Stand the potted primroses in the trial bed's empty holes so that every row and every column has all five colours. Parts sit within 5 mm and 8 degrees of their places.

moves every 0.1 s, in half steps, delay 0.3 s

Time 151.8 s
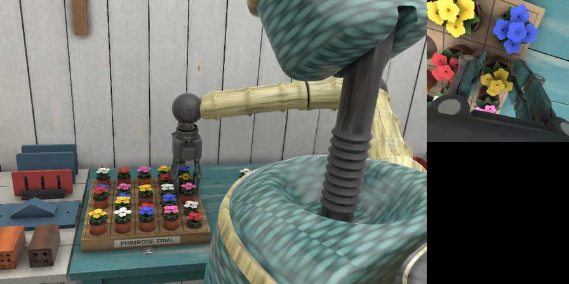C522 R488641521500600501598500518047e606565518

R500444500
R504432502500500500510e510482494
R524446509
R551470520
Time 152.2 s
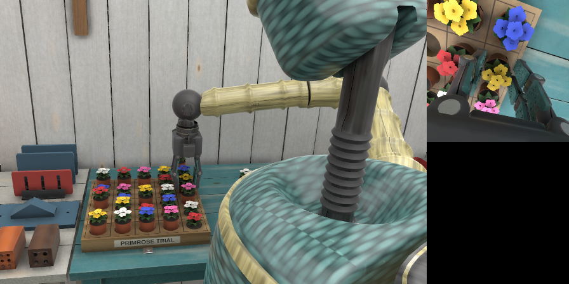C522 R488634521500600501598500518047e607562517

R573488531
R583496537
R587500537
R589500537
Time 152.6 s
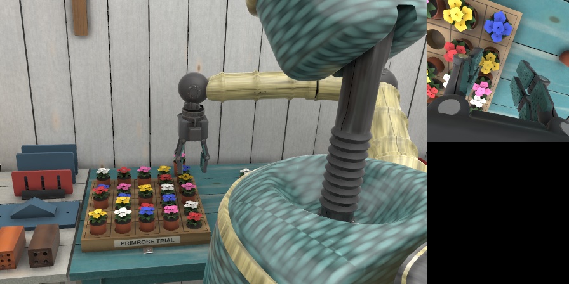C522 R495626524500600501598500518057e617562515

R589500537
R587500537e569532475
R581504535
R573512531500498498500
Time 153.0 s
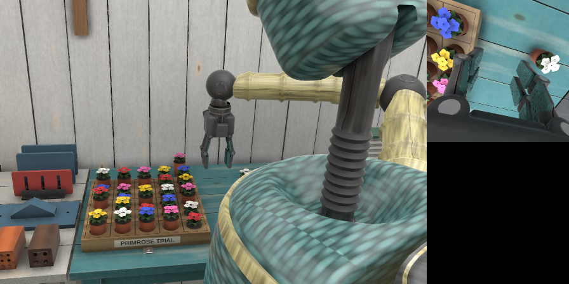C522 R515626533499600500598500518057e635567510

R549516520
R524518509
R508512504
hold
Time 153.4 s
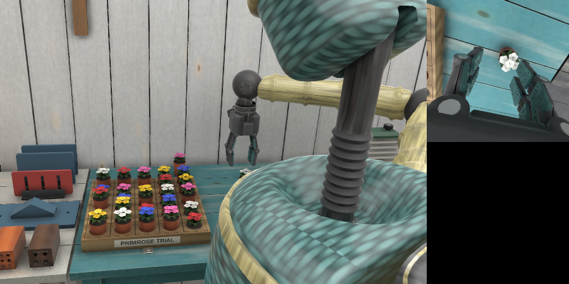C522 R532627540500600500598500519057e647573505

hold
hold
R498524498
R498548498
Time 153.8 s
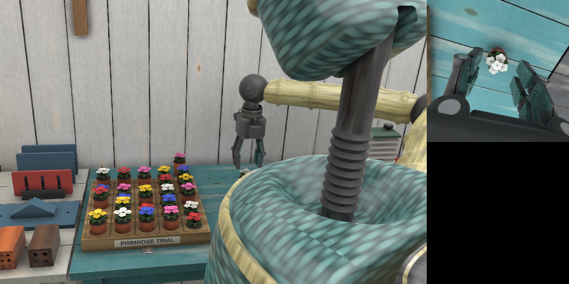C522 R534630541500600500598500519057e648574504

R500560498
R498556498500500502490
R498538498
R500518498500500500500
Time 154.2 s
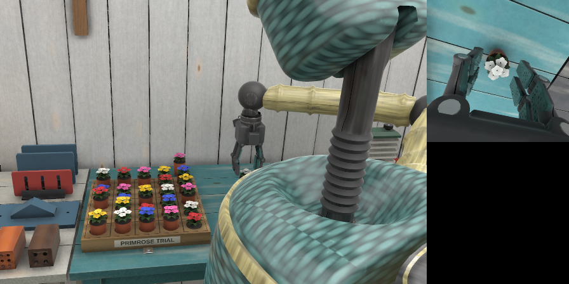C522 R534638541500600500598500519057e648576505

hold
hold
R498498500500500500489
hold
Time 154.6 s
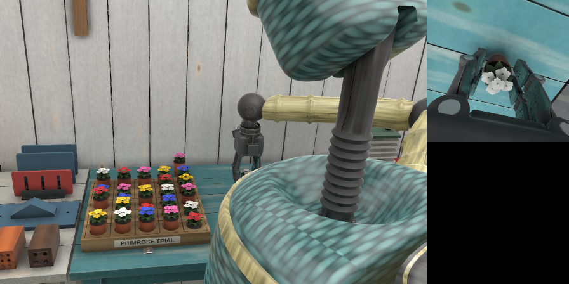C522 R534644541500600500598500519047e648577505

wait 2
R500496498
R500480498
R498458498
R488432494
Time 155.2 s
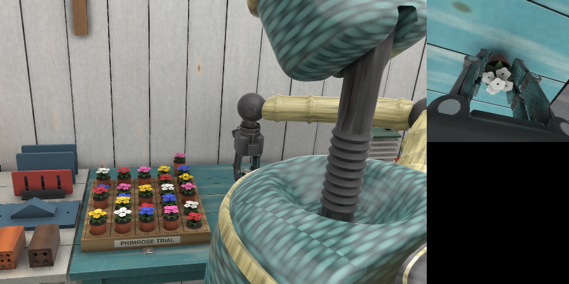C522 R534644541500600500598500519038e648577505

R476414491e478474507
R455412484
R437424478
R419442473
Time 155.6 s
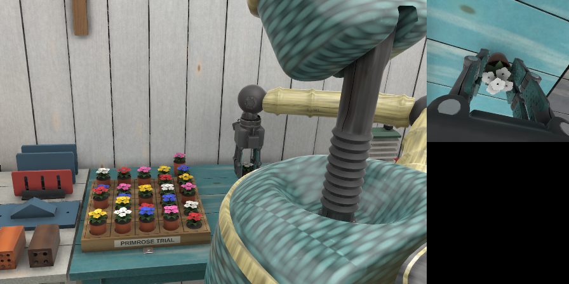C522 R532633540500600500598500519038e646573505

R411462469
R405480468500502500500
R403490468e415476525
R401496468
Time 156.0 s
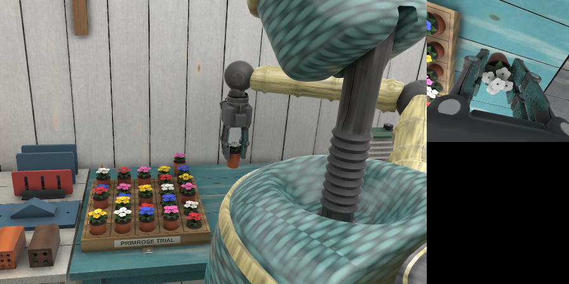C522 R518618535500600500598500519038e632564510

R401500466
R403500466
R403500466
R401498468
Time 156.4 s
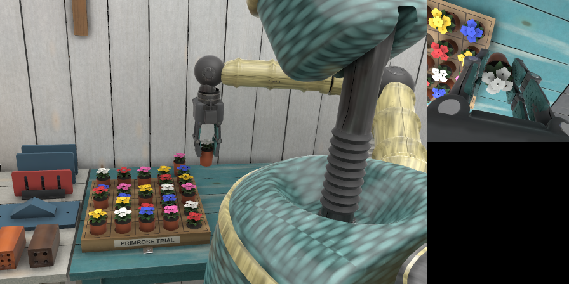C522 R496616529500600500598500518038e612558515

R403500466
R407500468e410492503
R415504471e418500503
R439522480
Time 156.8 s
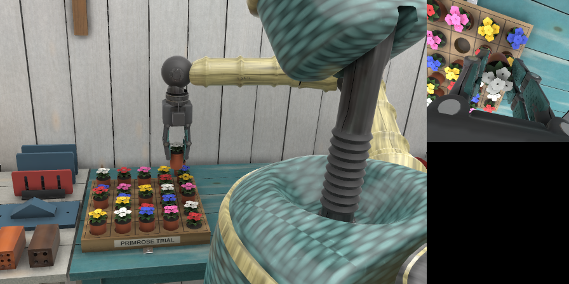C522 R475616521501600500598499518038e591553517

R468538489
R490540496
R498534498
R500518500
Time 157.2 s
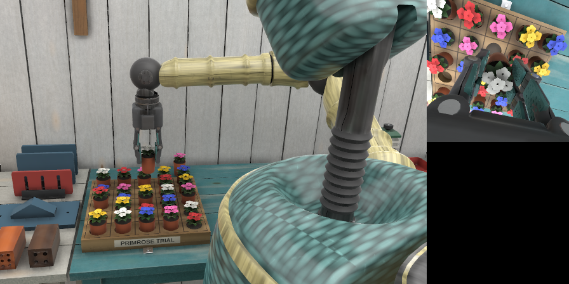C522 R459619516501600500598499518038e578554517

hold
hold
R500522498
R500544500
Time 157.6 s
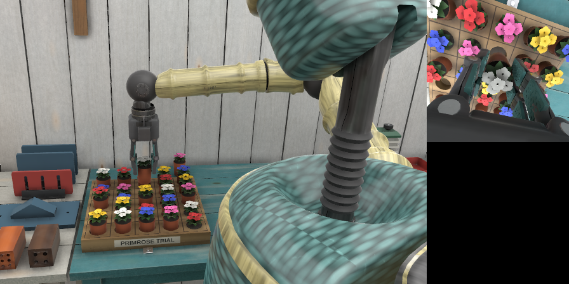C522 R458625516500600500598500518038e577556518

R500546500
R500534500500502500500
R500526498
R500526498
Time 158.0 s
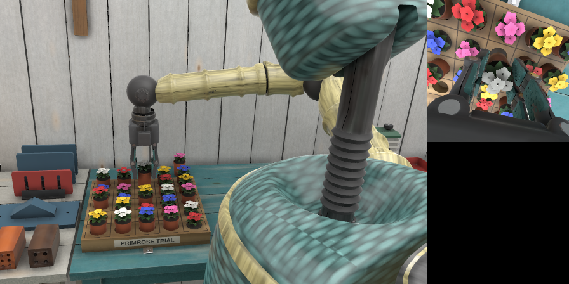C522 R458631516500600500598500518038e577559519

R500524500
R500522500
R500516498
R498508498
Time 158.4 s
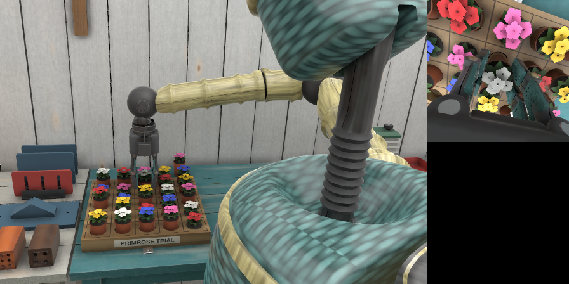C522 R458638516500600500599500517038e576562519

hold
R500502500
hold
hold
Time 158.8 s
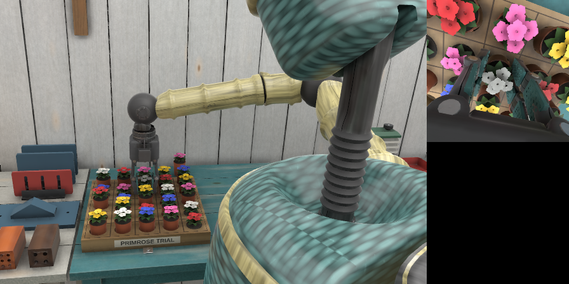C522 R458641516500600500599500517038e576563520

R500502500500500500508
hold
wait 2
R500488500
R500470500
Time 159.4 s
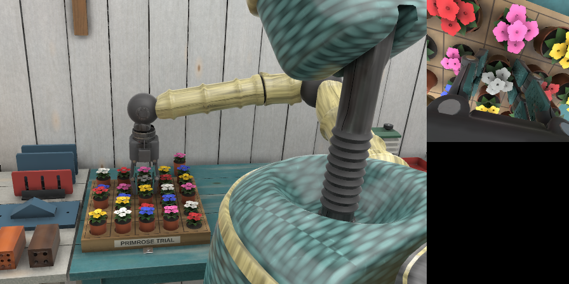C522 R458641516500600500599500517046e576563520

R500448500
R502426504
R511424524500500500510
R522442551
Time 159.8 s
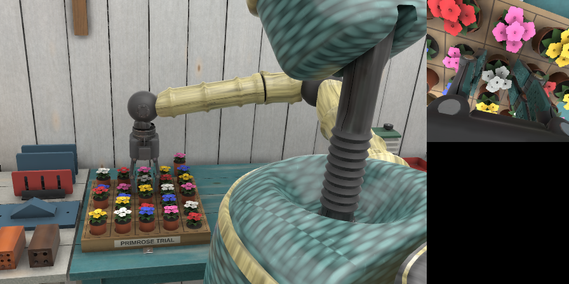C522 R458637516500600500599500517046e577560519

R533468577
R538486591500498500500e532516505
R540496595
R540500595
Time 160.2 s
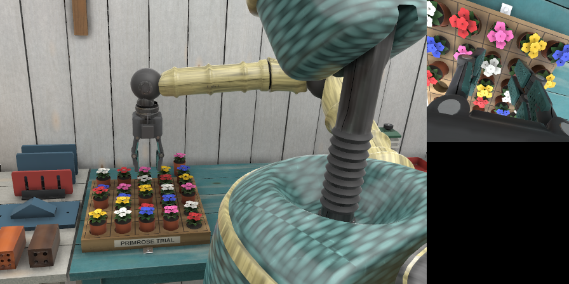C522 R461623524500600500599500517057e582556518

R540502595
R538506593
R537514589
R535524585
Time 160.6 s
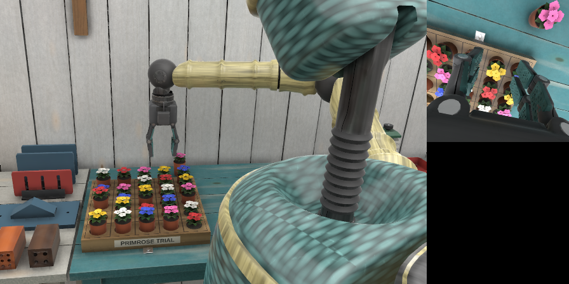C522 R470622545499600500598501518056e588560519

R527528565
R513530536
R504522512
R500508502
